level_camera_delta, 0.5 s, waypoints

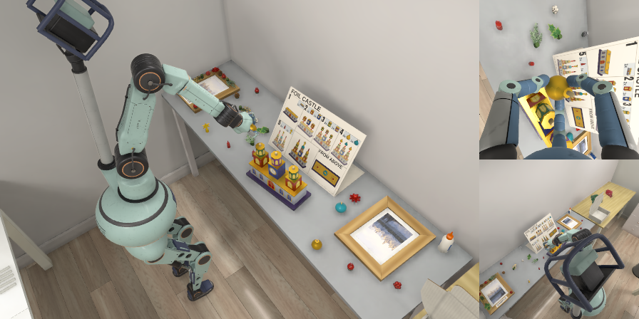R -78 1242 1256, 33 80 49, 94 -32 -12, 35, tips 0 -26 146, 19 11 146, -24 15 146. Base. Camera 1474, -8 75 65, 99 10 0

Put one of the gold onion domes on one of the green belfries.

R529488424499512500485t500511495i488493494m514491494
